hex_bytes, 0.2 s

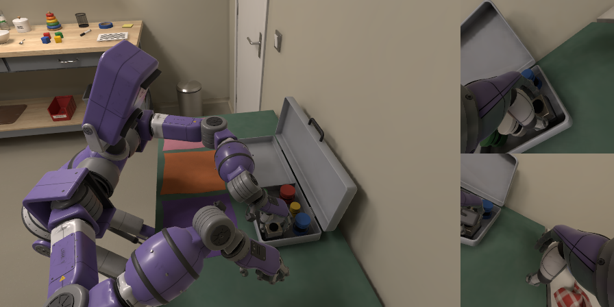R 73 661 341, 0 100 0, 100 0 -8, 57, tips 15 11 124, 24 83 125, 7 83 125, -10 40 66. L 141 770 551, 0 100 0, -98 0 -18, 48, tips 15 -15 125, 24 -77 126, 6 -77 125, -10 -43 56. Base. Camera 1613, 0 64 77, 100 0 0

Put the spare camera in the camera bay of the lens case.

8008008008008008006688008008008008008008008008008008008008008008008008008007A87FF81D8017FF7ED8008017EE802800800800800800800
